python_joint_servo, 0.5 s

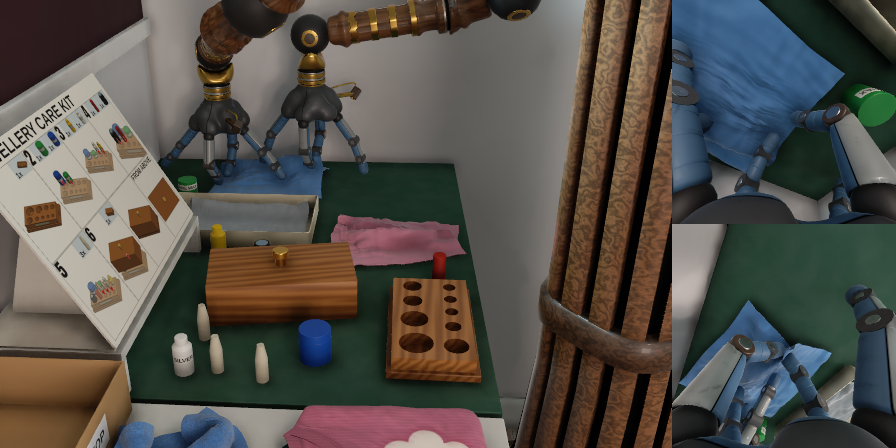R joints 6 54 -80 63 53 -81 -74, 708 78 52, 0 0 -100, -64 77 0, 0, tips 0 -12 174, 115 0 177, 0 8 173, -116 0 177. L joints 18 59 -79 35 62 -71 -31, 839 237 17, -1 1 -100, -65 76 1, 29, tips 0 26 177, 141 0 161, 0 -23 177, -143 0 160. Torso joints 505. Base. Camera -606 882 652, 75 -49 -44, -55 -83 -1
right.servo_j([0.109, 0.937, -1.396, 1.093, 0.925, -1.416, -1.292])
right.gripper.move(0.000)
right.move_thumb(0.000, -0.012, 0.174)
right.move_index(0.115, 0.000, 0.177)
right.move_middle(0.000, 0.008, 0.173)
right.move_ring(-0.116, 0.000, 0.177)
left.servo_j([0.318, 1.026, -1.383, 0.619, 1.088, -1.238, -0.533])
left.gripper.move(0.029)
left.move_thumb(0.000, 0.026, 0.177)
left.move_index(0.141, 0.000, 0.161)
left.move_middle(0.000, -0.023, 0.177)
left.move_ring(-0.143, 0.000, 0.160)
torso.move(0.505)
base.move(0.000, 0.000, 0.000)

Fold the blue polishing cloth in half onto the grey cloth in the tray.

right.servo_j([0.108, 0.938, -1.395, 1.090, 0.926, -1.416, -1.294])
right.move_thumb(0.000, -0.003, 0.169)
right.move_middle(0.000, -0.006, 0.164)
left.servo_j([0.315, 1.024, -1.381, 0.611, 1.090, -1.230, -0.539])
left.gripper.move(0.023)
left.move_thumb(0.000, 0.021, 0.177)
left.move_index(0.144, 0.000, 0.160)
left.move_middle(0.000, -0.018, 0.176)
left.move_ring(-0.144, 0.000, 0.159)
